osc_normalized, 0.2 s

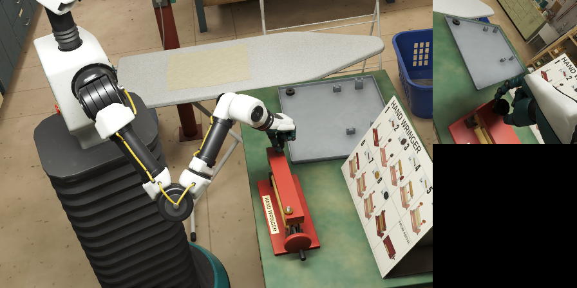R 443 -311 182, 0 0 -100, 98 21 0, 6, tips -3 33 124, 34 63 125, 6 45 74, -10 41 66, -21 40 60. Base. Camera -82 -1406 1291, 22 71 -66, 90 -40 -14

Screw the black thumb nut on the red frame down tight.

[0.000, 0.000, 0.000, 0.000, 0.000, 0.000, 1.00, 0.034, 0.026, 0.001, -0.022, -0.032, -0.003, 0.000, 0.000, 0.000, 0.000, 0.000, 0.000, 0.000, 0.000, 0.000, 0.000, 0.000, 0.000]
